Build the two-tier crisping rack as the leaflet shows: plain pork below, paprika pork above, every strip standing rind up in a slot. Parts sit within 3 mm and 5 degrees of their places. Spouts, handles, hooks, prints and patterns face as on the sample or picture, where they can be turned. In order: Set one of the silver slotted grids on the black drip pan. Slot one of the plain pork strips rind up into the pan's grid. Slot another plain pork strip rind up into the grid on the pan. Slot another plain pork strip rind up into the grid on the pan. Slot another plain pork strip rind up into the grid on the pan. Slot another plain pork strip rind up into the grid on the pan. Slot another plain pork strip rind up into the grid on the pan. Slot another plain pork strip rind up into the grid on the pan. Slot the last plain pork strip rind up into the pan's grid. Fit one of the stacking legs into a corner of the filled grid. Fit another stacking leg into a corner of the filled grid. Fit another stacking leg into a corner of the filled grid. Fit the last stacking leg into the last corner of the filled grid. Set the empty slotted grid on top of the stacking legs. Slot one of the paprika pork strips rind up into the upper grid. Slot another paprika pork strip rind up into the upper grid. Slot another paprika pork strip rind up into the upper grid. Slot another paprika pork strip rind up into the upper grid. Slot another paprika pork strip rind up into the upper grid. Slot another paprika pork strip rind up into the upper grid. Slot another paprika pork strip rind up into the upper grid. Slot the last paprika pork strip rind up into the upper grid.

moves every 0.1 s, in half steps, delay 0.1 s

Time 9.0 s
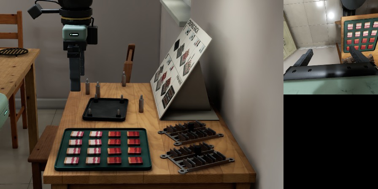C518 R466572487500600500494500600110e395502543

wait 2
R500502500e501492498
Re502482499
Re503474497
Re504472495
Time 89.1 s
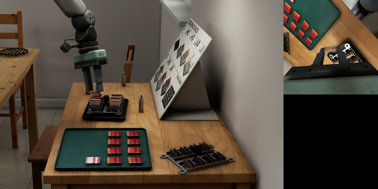C518 R464613595518595476426529561036e396492587

R496494586478478519500
R497498582477480521500
R497502576477480521500
R496508572478480519500
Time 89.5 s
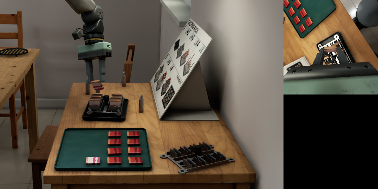C518 R463611617508591460411525539036e402500599

R496512563478480519500
R498516556478480519500
R499524548477480521500
R497528539477482521500
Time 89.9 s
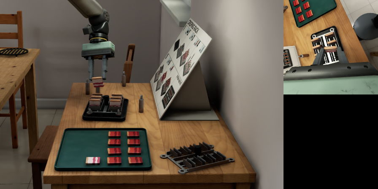C518 R463613632502584446404516521036e408512612

R499530527478484517500
R499530516481484515500
R500526508486488513500
R501520502490492507500
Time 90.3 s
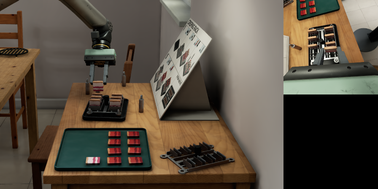C518 R462620638498574433400503507036e412526622

R500510500
hold
hold
hold
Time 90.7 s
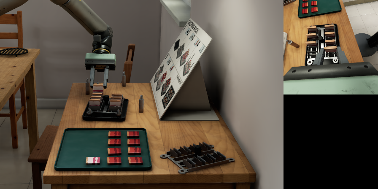C518 R462622639498571429400500503036e413530625

R500506500
R500512500500502500500
R502516501
R500518500
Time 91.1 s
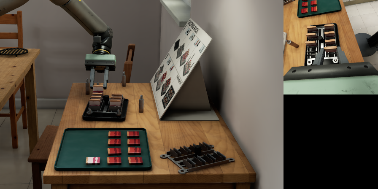C518 R462623638498571429400500504036e414530625

R500518500
R500516500500500500510
R500510500500500500504
hold
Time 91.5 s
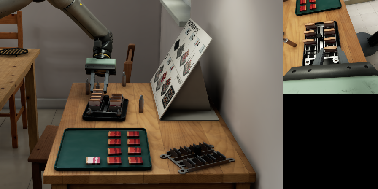C518 R462627638497571429400500504045e414533625

hold
hold
hold
R500478500
R500460500501502498500
